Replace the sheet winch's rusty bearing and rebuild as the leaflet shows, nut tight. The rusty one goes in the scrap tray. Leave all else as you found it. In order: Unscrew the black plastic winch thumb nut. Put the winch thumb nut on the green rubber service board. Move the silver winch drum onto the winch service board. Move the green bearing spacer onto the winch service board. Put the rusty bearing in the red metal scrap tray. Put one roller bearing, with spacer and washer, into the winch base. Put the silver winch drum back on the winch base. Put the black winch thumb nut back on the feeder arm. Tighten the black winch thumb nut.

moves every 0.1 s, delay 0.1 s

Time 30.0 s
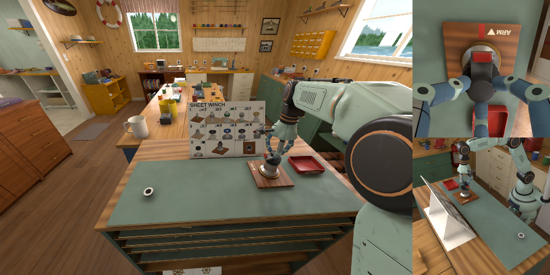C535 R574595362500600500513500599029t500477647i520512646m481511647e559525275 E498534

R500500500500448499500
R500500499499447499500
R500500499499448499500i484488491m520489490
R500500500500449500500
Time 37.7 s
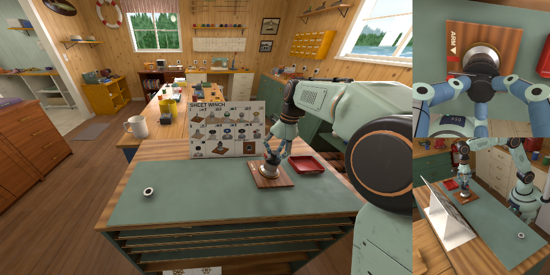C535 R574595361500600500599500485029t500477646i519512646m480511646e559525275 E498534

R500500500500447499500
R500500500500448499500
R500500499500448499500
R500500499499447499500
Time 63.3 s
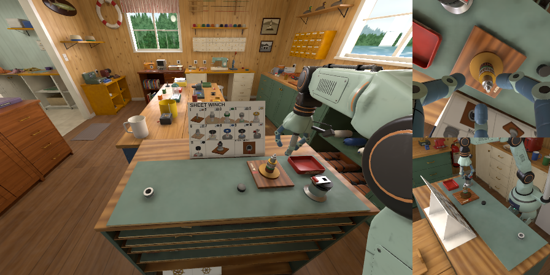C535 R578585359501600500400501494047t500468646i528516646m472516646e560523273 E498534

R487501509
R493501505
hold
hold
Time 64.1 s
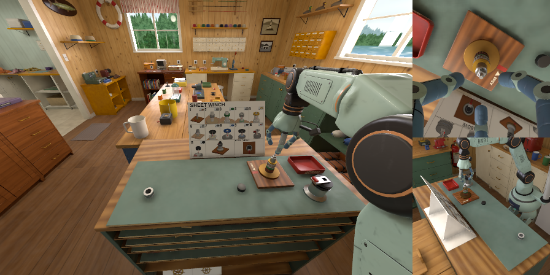C535 R574588361501600500400501494049t500467647i529516647m471516647e559524275 E498534

R500531500
R500534500
R500535500
R500532500
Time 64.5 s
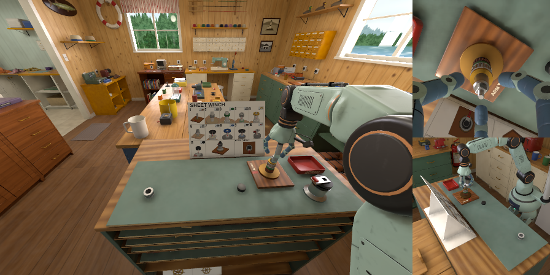C535 R574602361500600500400500493049t500467647i529516647m471516647e559525276 E498534

R500528500
R500520500
R500514500
R500510500
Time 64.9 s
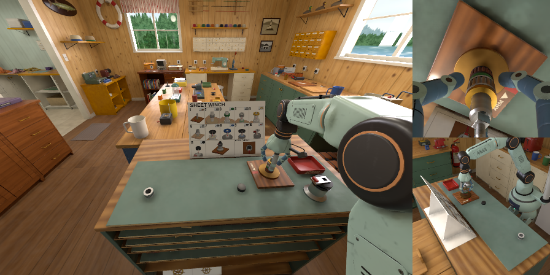C535 R574612361500600500400500493049t500467647i529516647m471516647e559526278 E498534

R500508501
R500504500
hold
R500500500
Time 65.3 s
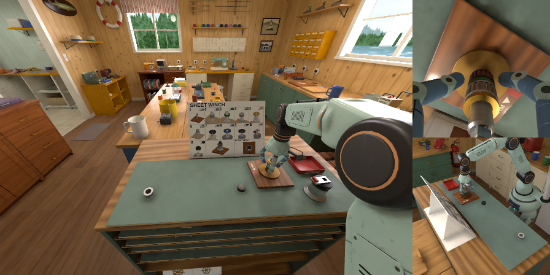C535 R574614361501600500400501493049t500467647i529516647m471516647e559527279 E498534

Rt500506500i495497500m505497500
Rt500512500i490494500m510494500
Rt500512500i490494500m510494500
Rt500512500i489494500m511494500
Rt500501499i498499499m501499499
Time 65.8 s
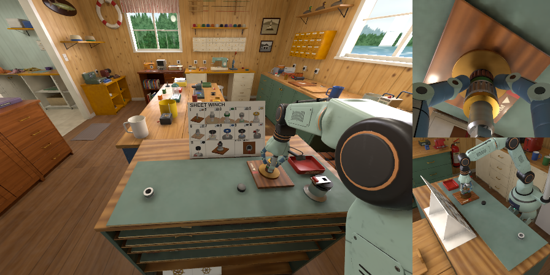C535 R574614361501600500400501493031t500477647i521512647m479512647e559527279 E498534

Rt500504498i495497497m505497497
Rt500507495i490494494m509495494
Rt500509496i488493494m512494494
Rt500509496
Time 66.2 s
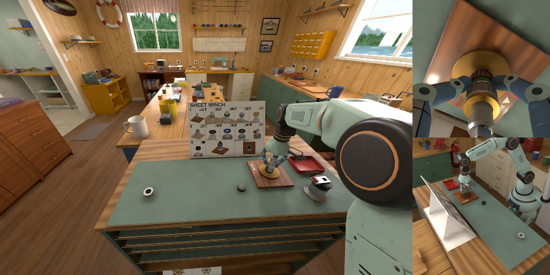C535 R574614361501600500400501493029t500478646i520511646m480511646e559527279 E498534

Rt500507497i491495495m508496496
Rt500506498i492496497m507497498
hold
Rm507497497
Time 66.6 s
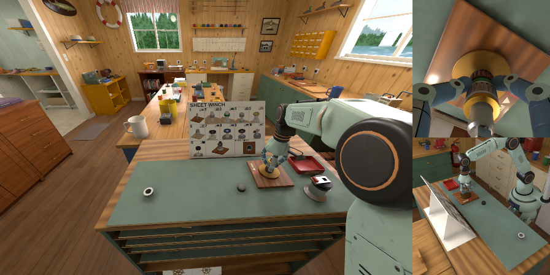C535 R574614361501600500400501493029t500478646i520512646m480511646e559527279 E498534

R500499500
R500496500
R500491500
R500485499
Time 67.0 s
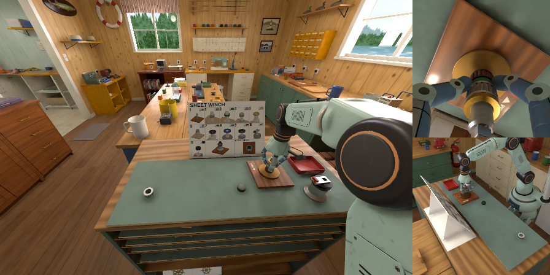C535 R574613361501600500400501493029t500478646i521512646m480511646e559526278 E498534

R500480499
R500471500i491495496m508496497
R499462500t500507497i490494495m509495496
R497456499t500508497i489493495m510494496
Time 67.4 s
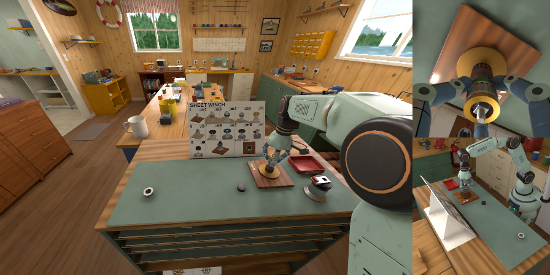C535 R574602361501600500400501494029t500478646i520512646m480511646e559525276 E498534

R492456498t500509496m511494495
R477469495i489493495
R460483492
R450496490
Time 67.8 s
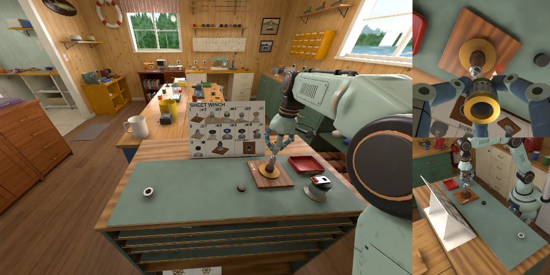C535 R567587360501600500400501494028t500479646i520511646m480511646e556522272 E498534

R448502489500500501500
R449506489
R448507489
R448508490
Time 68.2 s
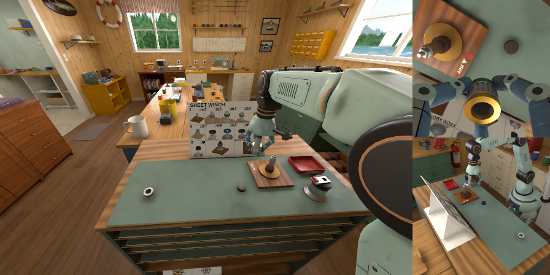C535 R541588354501600500400501494028t500479646i520511646m480511646e551520267 E498534

R449508490
R448508490
R448507489
R449508489
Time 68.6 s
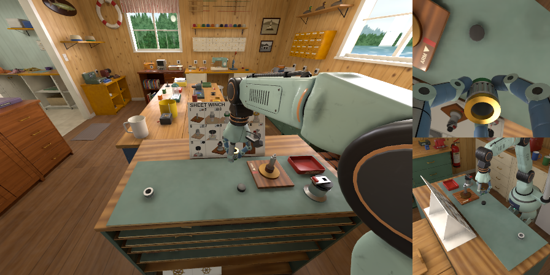C535 R522591350501600500400501493028t500479646i520511646m480511646e546520267 E498534

R448508490
R448508490i488494495
R447508489
R448508489
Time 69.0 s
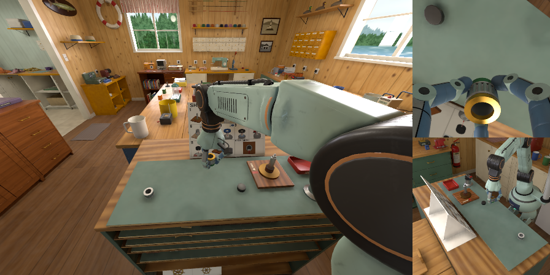C535 R499595345501600501400501493028t500479646i520511646m480511646e539522269 E498534

R448508490
R449508490499500501500
R449509490
R449508490
